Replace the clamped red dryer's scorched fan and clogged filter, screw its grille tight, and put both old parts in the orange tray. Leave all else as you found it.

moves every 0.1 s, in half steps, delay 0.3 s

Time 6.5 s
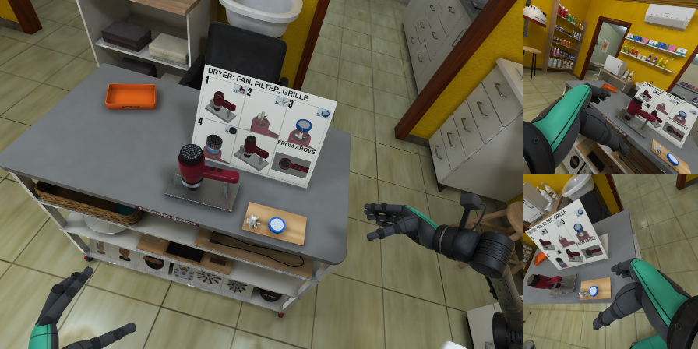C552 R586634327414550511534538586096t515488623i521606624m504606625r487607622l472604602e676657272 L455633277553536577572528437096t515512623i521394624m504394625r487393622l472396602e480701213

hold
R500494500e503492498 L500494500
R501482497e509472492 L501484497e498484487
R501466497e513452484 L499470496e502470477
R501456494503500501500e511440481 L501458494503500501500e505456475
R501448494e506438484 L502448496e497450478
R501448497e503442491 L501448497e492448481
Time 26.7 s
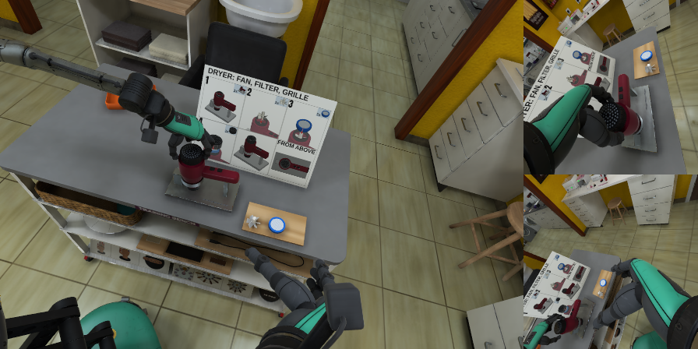C552 R525595285476550583592538503096t515488623i521606624m504606625r487607622l472604602e502608173 L474647375499600501401499487063t515492624i524415625m506414626r490460566l478461559e368585371

L501498502497596499500
L503500501497606499500
L503496501497610499500
L502500499498610501500
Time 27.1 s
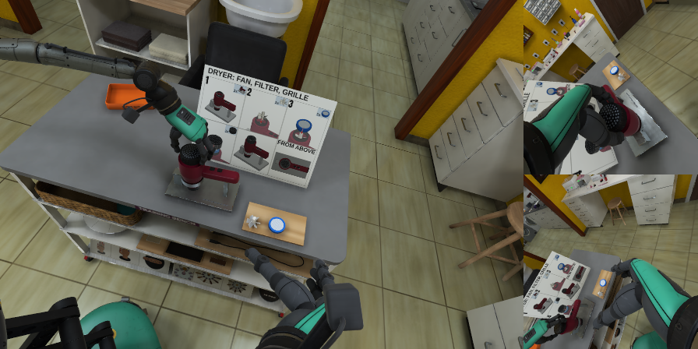C552 R525595285476550583592539503096t515488623i521606624m504606625r487607622l472604602e502609173 L474648375500600501416499554063t515492624i524415625m506414626r490460566l478461559e375590372

L502500499499610503500e617502473
L501498497499590503500
L499496498499548503500
L497500499
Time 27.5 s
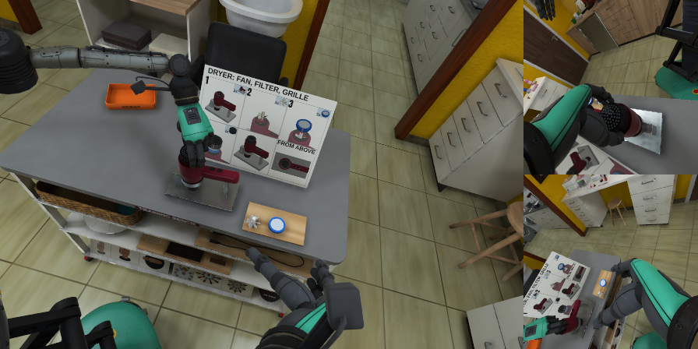C552 R525595285476550583592539503096t515488623i521606624m504606625r487607622l472604602e502609173 L475648375501600500480500598063t515492624i524415625m506414626r490460566l478461559e397592370

hold
Lt500499500
hold
L500500500500500500500t500498500i500502500m500502500
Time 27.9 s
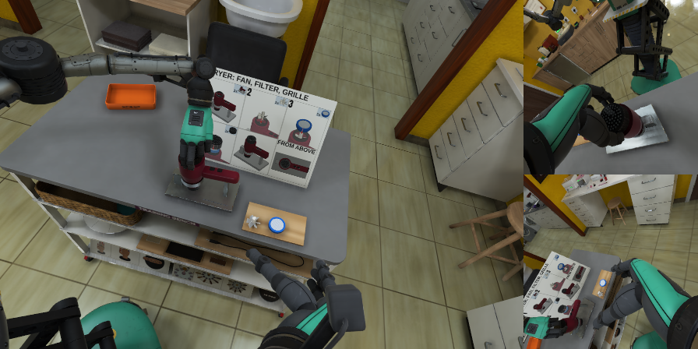C552 R525595285476550583592539503096t515488623i521606624m504606625r487607622l472604602e502608173 L475647375500600500502500600063t515492624i524415625m506414626r490460566l478461559e404592368

Lt500493500i500508500m500508500
Lt500488500i500512500m500512500
Lt500501500i500512500m500512500
Lt500497500i500501500m500500499
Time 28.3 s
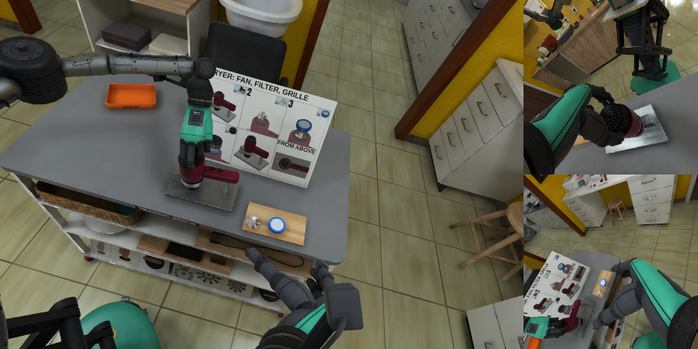C552 R525595285476550583592539503096t515488623i521606624m504606625r487607622l472604602e502608173 L475647375500600500502500600061t515491624i524416625m506415626r490460566l478461559e404592368

Lt501489499i499502499m500502498r500499498l501499499
Lt501480498i499504499m500504498r500500497l501499497
Lt501480498i499507499m500506499r500500497
L502498499500496500500t502480498i499510499m500509499r500500497l501500498
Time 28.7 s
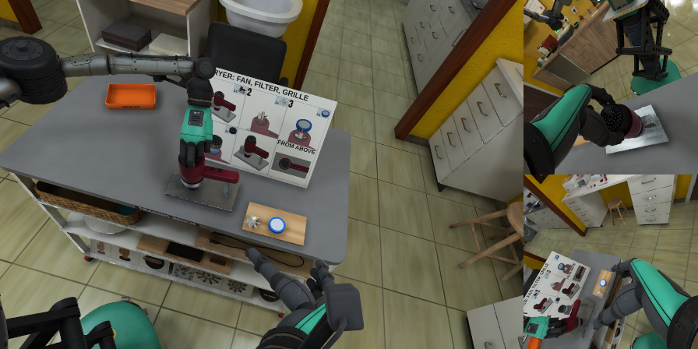C552 R525595284476550583592539503096t515488623i521606624m504606625r487607622l472604602e502608173 L475647375500600500502500600054t515492625i524422626m506422626r490460566l478461559e404592368

L501498497502460499500m500509498r500500497l500500498
L499500498502420499500r500500497l500500498e414494526
L497500499500398500500t500481498r500500497l500500498
L496500501500392500500r500499497l500499498
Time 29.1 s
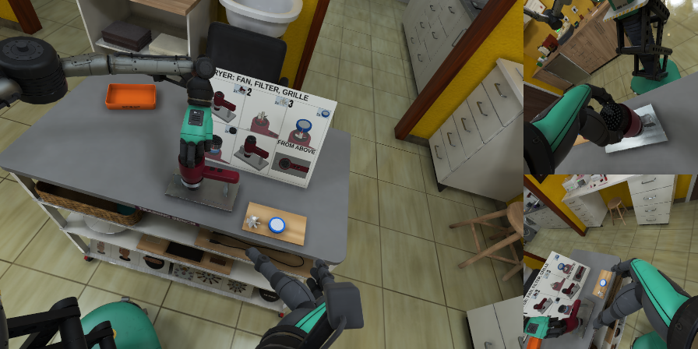C552 R525595285476550583592539503096t515488623i521606624m504606625r487607622l472604602e502608173 L475647375500600500497500600052t515489625i524422625m506422625r490460562l479460556e400592369

L497500499500392500500e396486506
L497500499500392500500
L496500501502400499500t504481497r500499498l500499498
L496500501502408499500
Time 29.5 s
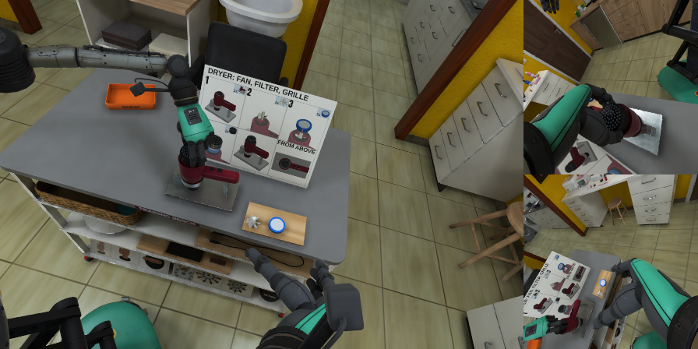C552 R525595285476550583592539503096t515488623i521606624m504606625r487607622l472604602e502609173 L475647375499600500424499565052t513488624i524422625m506421625r490459558l479460553e379590372

L496500501500414500500
L497500499500416500500t504483498m500511498r499499499
L496500498503416501500
L494500499503410501500
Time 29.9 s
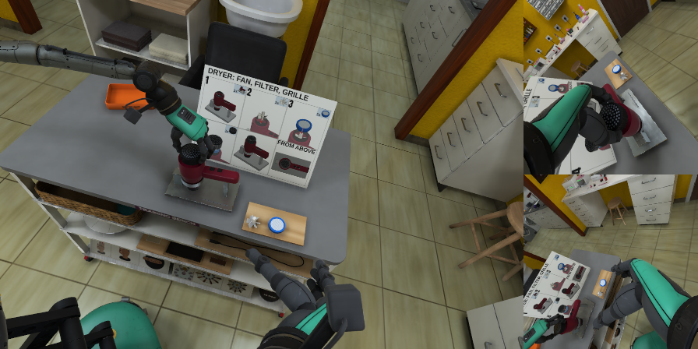C552 R525595285476550583592539503096t515488623i521606624m504606625r487607622l472604602e502608173 L475647375500600500400500503052t514487624i524420626m506420625r490458556l478459551e367588371

L494500499501402502500
L496500498501396502500
L496500498501394502500t501484498i498513498r500499500
L496500498502392503500
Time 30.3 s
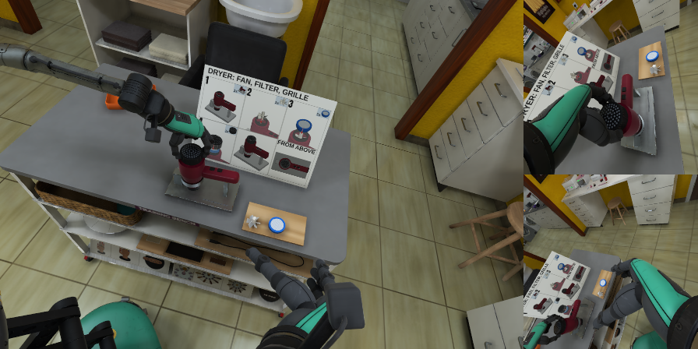C552 R525595285476550583592539503096t515488623i521606624m504606625r487607622l472604602e502608173 L475647376501600499419500442052t516486624i524420626m506420625r490458556l478459551e370587372

L496500498501392504500e603482492
L494500499502392503500
L494498499502392503500e598490478
L494498499501390504500t498483498m500510498
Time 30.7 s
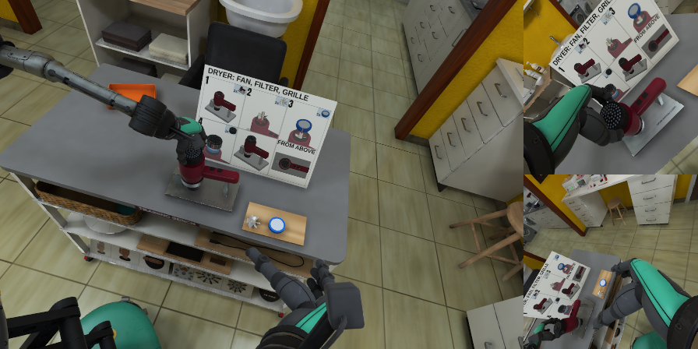C552 R525595285476550583592538503096t515488623i521606624m504606625r487607622l472604602e502608173 L475647376501600499473500404052t517487624i524420625m506420625r490457556l478459551e387585371

L496500498499392503500e591482466
Re500500500 L496500498499394503500e581462459
L494498499501394502500e574464456
L497498499501424502500t497481497i499510499m500508498e551482469
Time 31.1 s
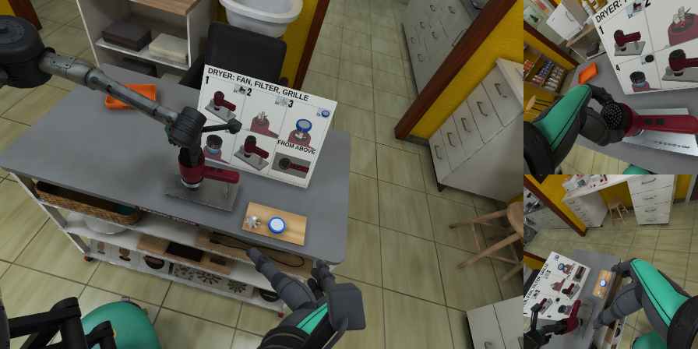C552 R525595285476550583592539503096t515488623i521606624m504606625r487607622l472604602e502609173 L474647376501600500550499414052t517488625i524421625m506422625r490457556l478459551e406583366

L497498499501466502500
hold
hold
L499498498500500500500
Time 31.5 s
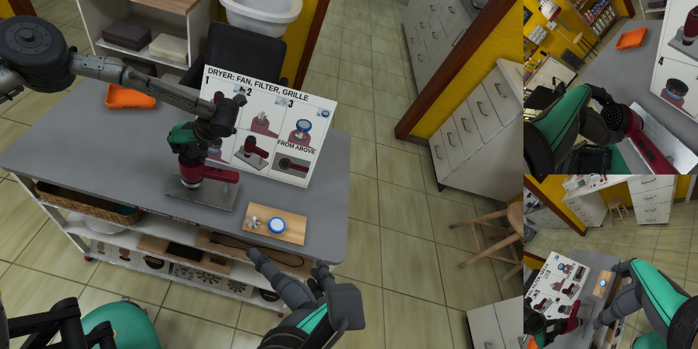C552 R525595285476550583592539503096t515488623i521606624m504606625r487607622l472604602e502609173 L474647376500600500591500459052t515489625i524422625m506422625r490457556l478459551e416578360

hold
hold
hold
hold
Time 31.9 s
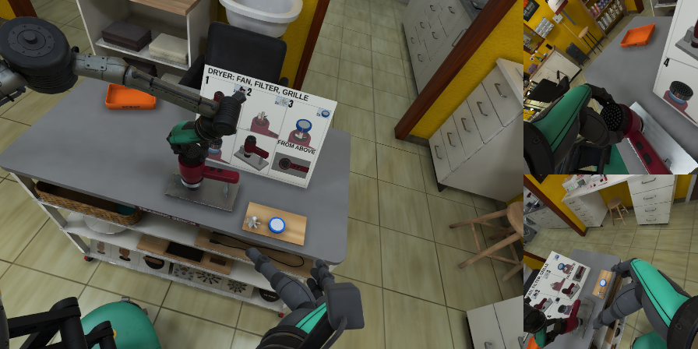C552 R525595285476550583592539503096t515488623i521606624m504606625r487607622l472604602e502609173 L474647376501600501592500461052t514489624i524422625m506422625r490457556l478459551e417579360

L499498498500500500500
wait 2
Lt501481498m500508499
Lt501488499i499505499m500505499
L497498499498504501500t500498500i500501500m500501500
L496498498498508501500t500501500i500499500m500499500
L496498498500508500500t499501500i500499500m500498500
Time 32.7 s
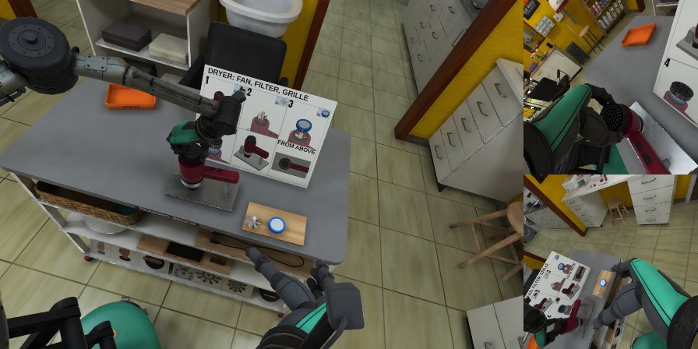C552 R525595285476550583592539503096t515488623i521606624m504606625r487607622l472604602e502609173 L474647376501600501592500462052t514489624i524422625m506422625r490457556l478459551e417579360

L497498499500520500500t499501500i500498500m500498500
L498498501500544500500t499502500i500497500m500497500
L500500500500570500500t499504500i500496500m500496500
L500500500500590500500e450474519
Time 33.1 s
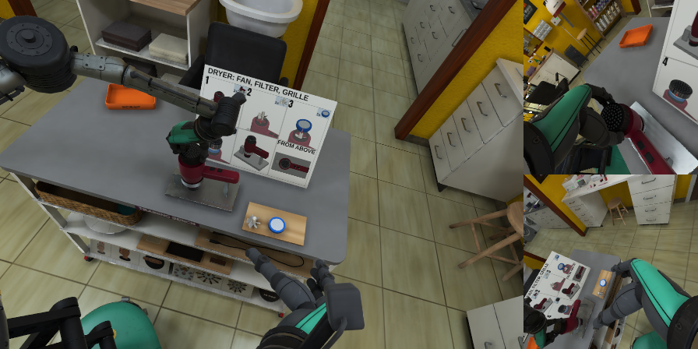C552 R525595285476550583592539503096t515488623i521606624m504606625r487607622l472604602e502609173 L474647376500600500587500450058t515492624i525420625m506420625r490457556l478459551e415578360

L500498500500604500500t500500499i500497500m500497500r500501502l500501502
L499498498500608500500t500497500i499498500r500500504l501502505e423480525
L499500498499608498500r500501503l500501504
L499500498499608498500t500498500r500503504e400522530
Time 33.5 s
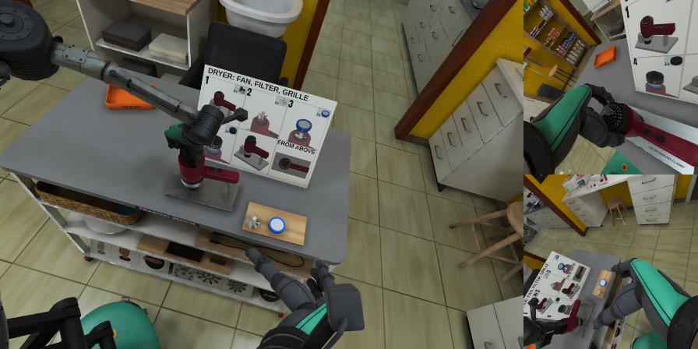C552 R525595285476550583592539503096t515488623i521606624m504606625r487607622l472604602e502609173 L474647376500600500545500411064t514495624i525416625m506416625r490457557l478459551e405574364

L500498500499608498500r500502504l500500502
L500500500499608498500r500502504
L500500500499608498500r500500502
L500498500499604498500r500500502l500500502
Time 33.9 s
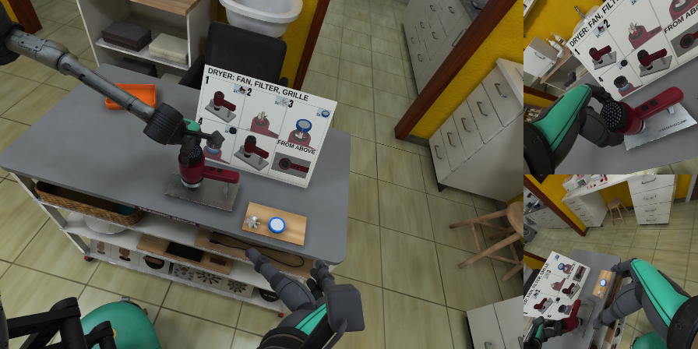C552 R525595285476550583592539503096t515488623i521606624m504606625r487607622l472604602e502608173 L474647375500600500468500405062t515492624i524415625m506415625r490460562l478460556e385576370

L501498502499598498500
L501500502499590498500
L501500502497584499500r500499501l501500501
L501498502497580499500
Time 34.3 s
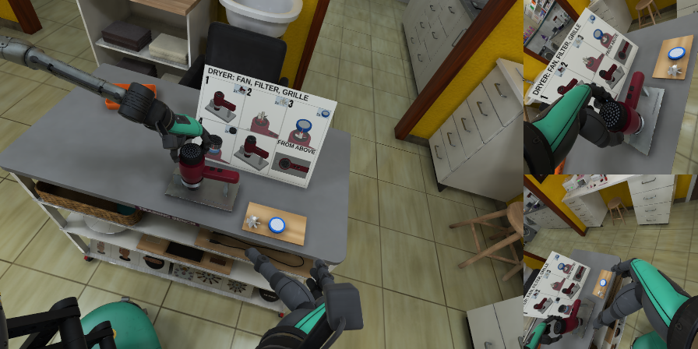C552 R525595285476550583592539503096t515488623i521606624m504606625r487607622l472604602e502608173 L474647375499600501411499454062t515492624i524414625m506414625r490460565l478460558e369582371

L501498502496580498500
Re500502500 L501498502496580498500l500501501e525530505
L501498502497588499500
L500500500498600501500
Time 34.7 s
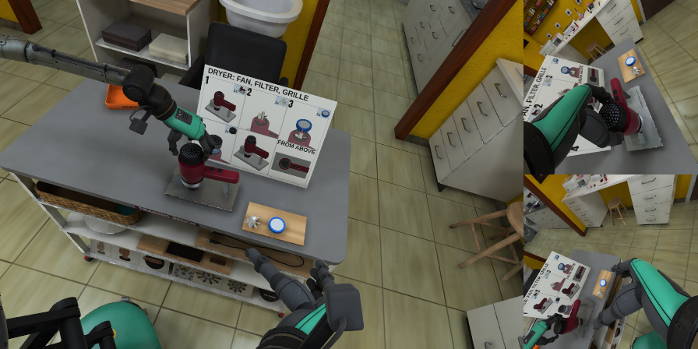C552 R525595285476550583592538503096t515488623i521606624m504606625r487607622l472604602e502608173 L474647375499600501401499513062t515492624i524415625m506415625r490460566l479460559e369585371

L503498501497608499500
L503500501497610499500
L502500499498610501500
L502498499500608500500e615500474
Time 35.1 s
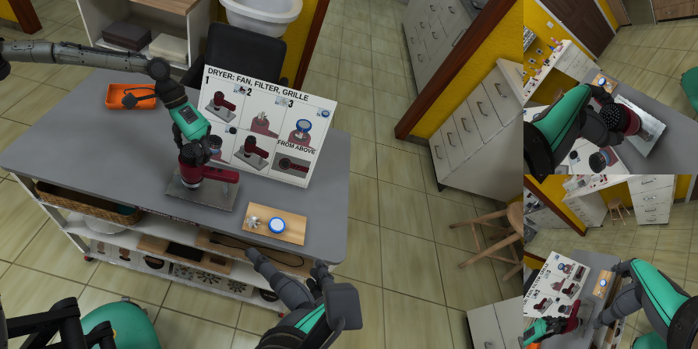C552 R525595285476550583592538503096t515488623i521606624m504606625r487607622l472604602e502609173 L474646375500600501433499574062t515492624i524415625m506415625r490459566l478461560e381590372

L501498497498578501500
L502496499499536503500
hold
hold
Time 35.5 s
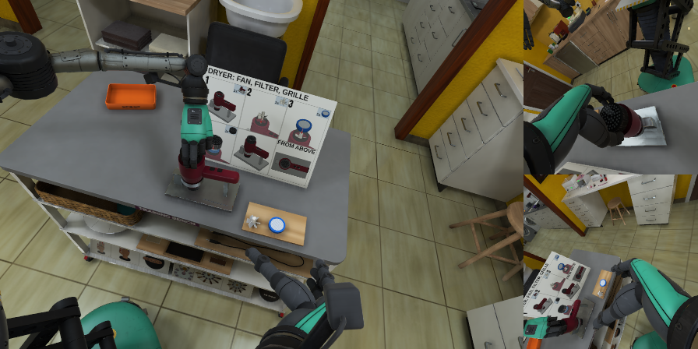C552 R525595285476550583592539503096t515488623i521606624m504606625r487607622l472604602e502609173 L475646375501600499498501600062t515492624i524415625m506415625r490459566l478461560e402591368

hold
hold
Lt500495500i500504500m500504500
Lt500489500i500510500m500510500
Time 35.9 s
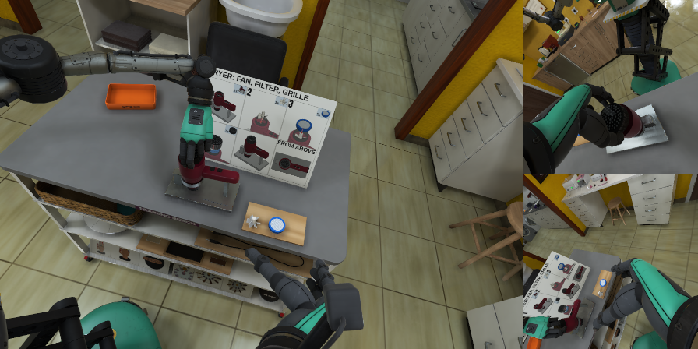C552 R525595285476550583592538503096t515488623i521606624m504606625r487607622l472604602e502609173 L475646375500600500502500600062t515492624i524415625m506415625r490459566l478461560e404591367

Lt500492501i500512500m500512500
Lt500501500i500512500m500512500
Lt501493500i499501500m500501499l501500499
L498500501t501484498i499502499m500502498r500500497l501500497
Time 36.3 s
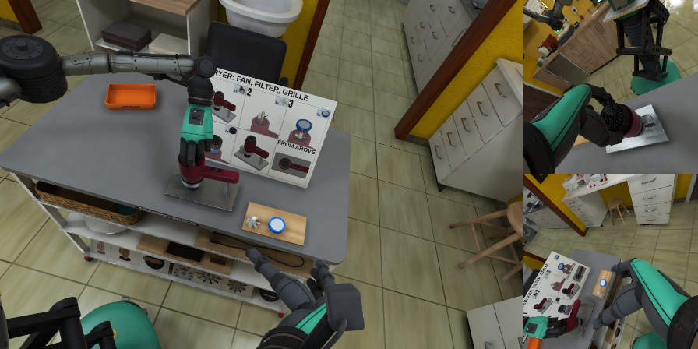C552 R525595285476550583592539503096t515488623i521606624m504606625r487607622l472604602e502609173 L475646375500600500501500600053t514489624i524421626m506421626r490459566l478461560e404591367

Lt501477497i499504498m500503497
Li499506499m500506498r500500497l501500497
L499500498500488500500i499509499m500509498r500500497l501500497
L498500497502448499500i499510499
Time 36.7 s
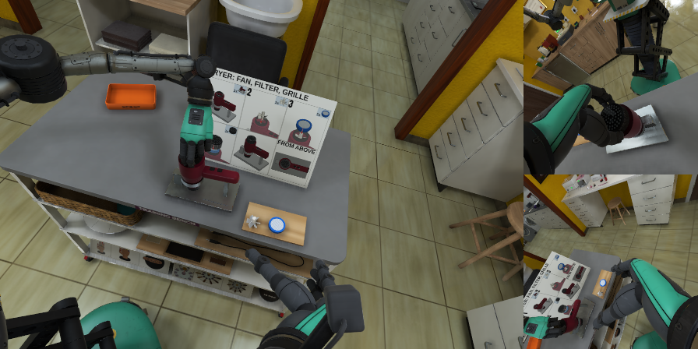C552 R525595285476550583592539503096t515488623i521606624m504606625r487607622l472604602e502609173 L475646375500600500501500600053t514488624i524421625m506421625r490460564l479461557e404591368

L499500498502410499500t502481498r500500497l500500498
L497500499500394500500r500500497l500500498e390494522
L497500499499392498500
L497500499499392498500r500499497l500499498e398490505
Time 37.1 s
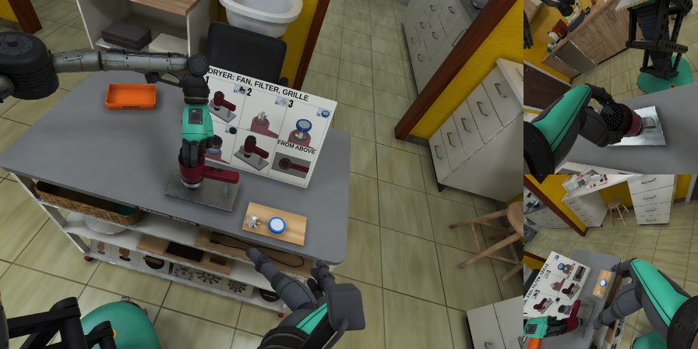C552 R525595285476550583592539503096t515488623i521606624m504606625r487607622l472604602e502609173 L475646375500600501468499595052t514488624i524421625m506421625r490460561l479461555e394591371

L497500499500394500500
L496500498500402500500
L494500499502410499500t505481498r499499499l500499499
L496502501502414499500e471488495
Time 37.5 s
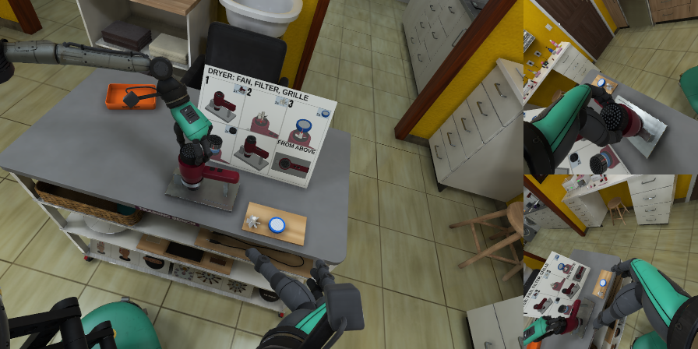C552 R525595285476550583592539503096t515488623i521606624m504606625r487607622l472604602e502609173 L475646375499600500411499545052t513488624i524421625m506421625r490459557l479460552e374589372

L497502499500416500500
L496502498500416500500t503483498i499511499m500511498r500498499l500499500
L496502498501408502500
L496502498501400502500
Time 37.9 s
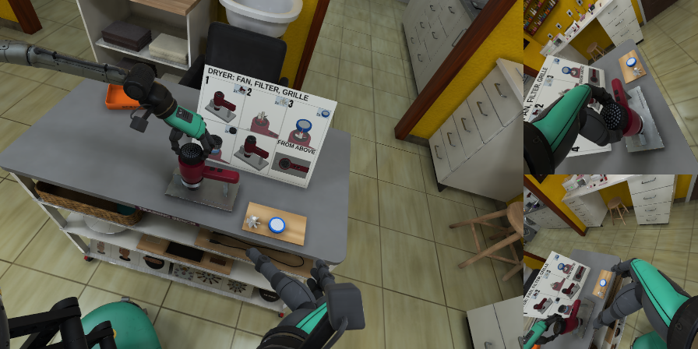C552 R525595285476550583592539503096t515488623i521606624m504606625r487607622l472604602e502608173 L475646376500600500401500483052t515486624i524420625m506420625r490458556l478459551e367587371

L496502498501396502500
L496502498501392502500
L497502499502390503500
L497502499502392503500e603486489
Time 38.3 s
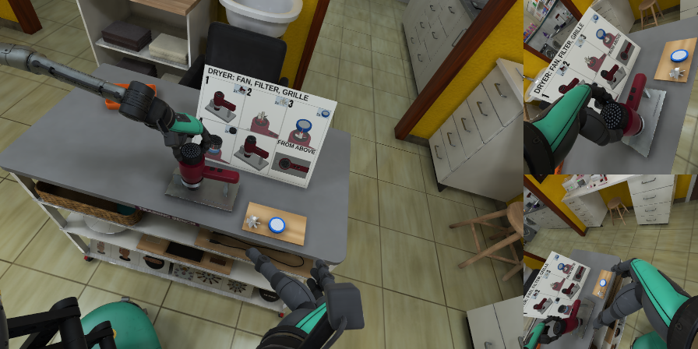C552 R525595285476550583592539503096t515488623i521606624m504606625r487607622l472604602e502609173 L475646376501600499443500418052t516486625i525419625m506419625r490457556l478458551e374586372

L497502499502392503500e599484483
L496500501502392503500
L496502501499392503500t499482497i498511499m500509498e588496473
L496502501499392503500e585478465
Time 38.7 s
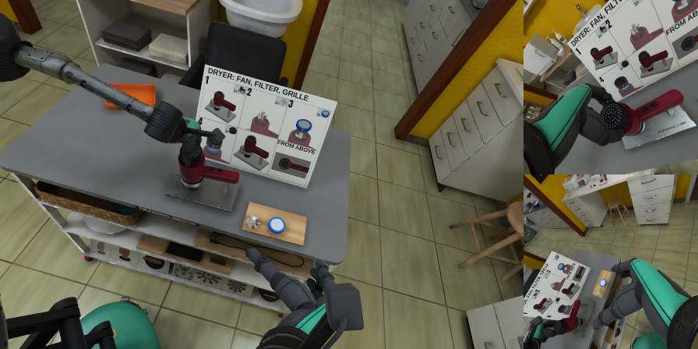C552 R525595285476550583592538503096t515488623i521606624m504606625r487607622l472604602e502608173 L474646376501600500509499400052t517487625i525420625m506420625r490457556l478458551e394583370

Re499496496 L496496501499392503500e578468458
L496492501501400502500e566474461
Re501506502 L497492499501436502500e537490476
Lt498480497i499508499m500507499
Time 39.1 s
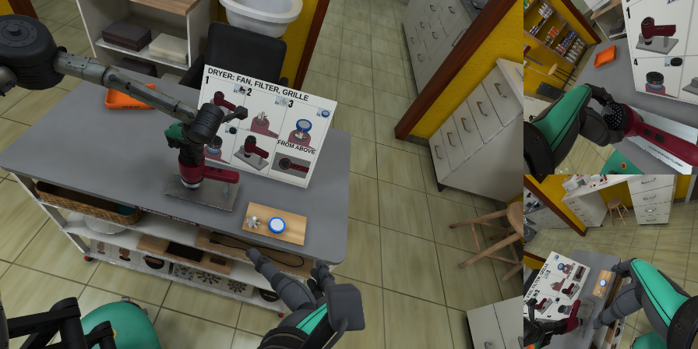C552 R525595285476550583592539503096t515488623i521606624m504606625r487607622l472604602e502608173 L474646375501600500583499444052t517489624i524421625m506422625r490457556l478458551e411579363

hold
hold
L498484501
L497470502e495478496
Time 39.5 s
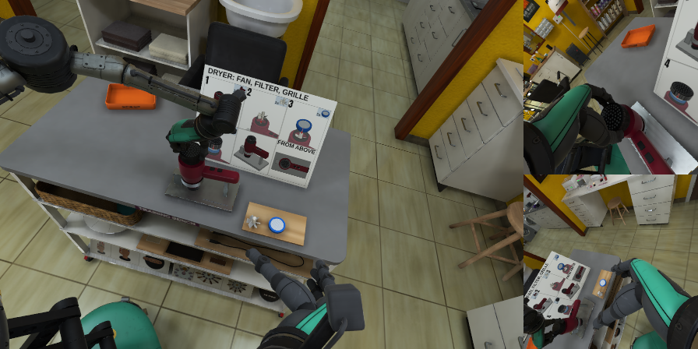C552 R525595285476550583592539503096t515488623i521606624m504606625r487607622l472604602e502609173 L474645375500600500592500460052t515489624i524421625m506422625r490457556l478458551e416578360

L490462507503508498500e486460497
L483464511506520498500
L474474519512534497500
L466490528517546496500
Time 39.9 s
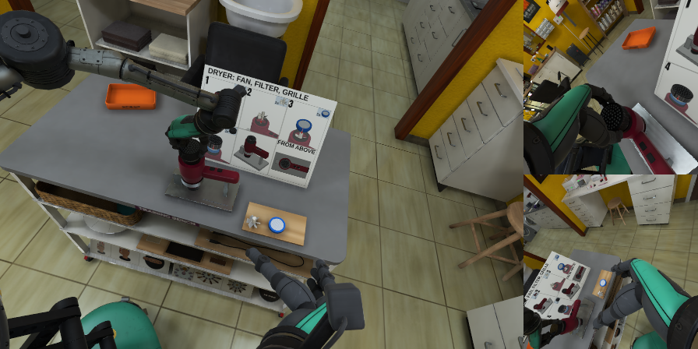C552 R525595285476550583592539503096t515488623i521606624m504606625r487607622l472604602e502609173 L473640376501600501591500458052t514488624i524421625m506421626r490457556l478458551e415574360

L457500536519554497500
L452506539521558496500
L453508538521558496500
L454516535521558498500t502479498i499509499m500507499e398524527
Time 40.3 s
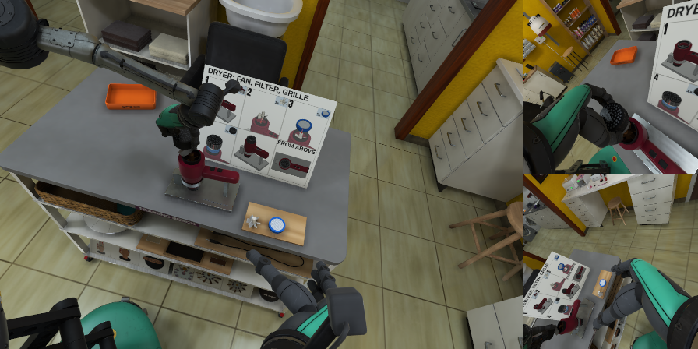C552 R525595284476550583592539503096t515488623i521606624m504606625r487607622l472604602e502609173 L467636382507599513570504429053t514490624i524422625m506422625r490457556l478458551e402568364

L458520530518560498500i499511499m500510498e388552526
L455530523514558500500e382576521
L449556514504552507500m500510497e387586510
L445582508494546513500e406578500
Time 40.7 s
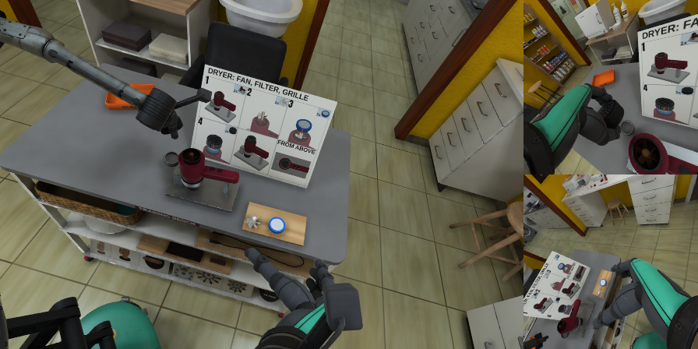C552 R525595285476550583592539503096t515488623i521606624m504606625r487607622l472604602e502609173 L458638389516597520539512409040t514479623i524423625m506424625r490457556l478458551e380573370

L449594503489540517500e425562488
L455590501488536515500
L460584500490532514500
L464576500490530514500
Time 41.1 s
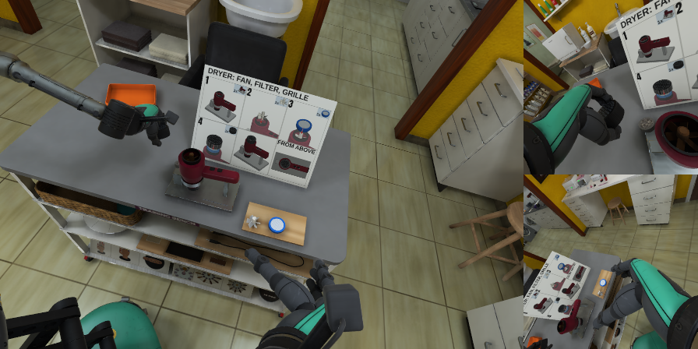C552 R525595285476550583592538503096t515488623i521606624m504606625r487607622l472604602e502609173 L446656391513599512501512401040t515480623i524424626m506425625r490457556l478458551e360589370

L466568499492526513500
L469560501492524510500
L476554499494520509500
L481548500496516508500
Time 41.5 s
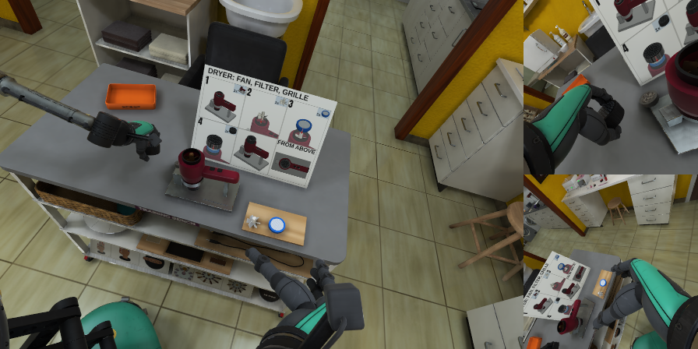C552 R525595285476550583592539503096t515488623i521606624m504606625r487607622l472604602e502609173 L439670390505600504481505402040t515480623i524424626m506425625r490457556l478458551e352594367

L490542499
L494534499
L499526498
L500518500
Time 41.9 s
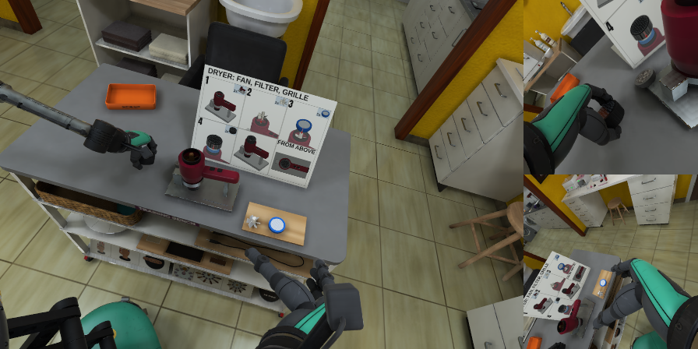C552 R525595285476550583592538503096t515488623i521606624m504606625r487607622l472604602e502609173 L435681390500600500470500405040t515480623i524424626m506425625r490457556l478458551e350596367

L500508500
L500502500
hold
hold
